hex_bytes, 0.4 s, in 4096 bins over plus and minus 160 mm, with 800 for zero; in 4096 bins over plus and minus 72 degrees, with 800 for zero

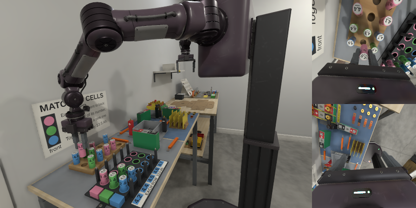R 229 3 1110, 0 100 0, 100 0 -2, 110. L -339 292 554, 0 100 0, 99 0 -14, 25. Base. Camera 407, -1 22 98, 100 5 0

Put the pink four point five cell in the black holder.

800800800800800800000741AEE6738077FCB98FFF800800800
